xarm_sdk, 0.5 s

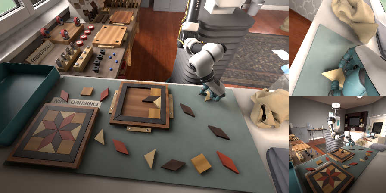R 483 -168 11, 0 0 -100, 40 92 0, 18, tips 17 24 107, 17 69 108, 6 44 74, -10 40 66, -22 39 59. Base. Camera 886 -529 538, -63 6 -77, 8 100 1
arm.set_servo_cartesian([482.8, -168.3, 10.9, 180.0, 0.0, 156.6])
arm.set_gripper_position(159)
arm.move_thumb(17.2, 23.6, 107.0)
arm.move_index(17.2, 69.4, 107.9)
arm.move_middle(6.3, 43.7, 74.2)
arm.move_ring(-9.9, 40.1, 66.0)
arm.move_little(-21.6, 39.4, 59.4)
base.move(0.0, 0.0, 0.0)

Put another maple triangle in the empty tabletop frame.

arm.set_servo_cartesian([482.8, -168.5, 10.6, 180.0, 0.0, 156.6])
arm.set_gripper_position(23)
arm.move_thumb(17.3, 31.3, 104.5)
arm.move_index(18.1, 60.9, 104.7)
arm.move_middle(6.3, 43.8, 68.4)
arm.move_ring(-9.8, 40.0, 61.3)
arm.move_little(-20.5, 39.5, 54.9)
base.move(0.0, -0.1, 0.0)
